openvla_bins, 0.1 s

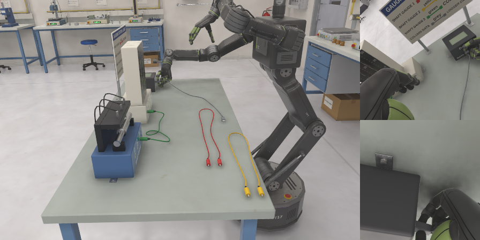R -138 -234 1774, -41 49 -77, 26 87 42, 0, tips 15 36 106, 18 58 109, 7 45 63, -10 43 56, -22 42 51. L 118 -419 1535, 3 91 41, 99 -8 9, 96, tips 15 12 123, 21 -106 124, 4 -106 125, -13 -107 122, -28 -104 102. Base. Camera 1446, -3 -91 -41

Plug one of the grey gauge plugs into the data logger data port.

127 128 128 127 128 126 0 128 128 128 128 128 128 128 128 128 128 128 128 128 128 128 128 128 128 128 128 128 255 128 128 128 128 128 128 128 128 128 128 128 128 128 128 128 128 128 128
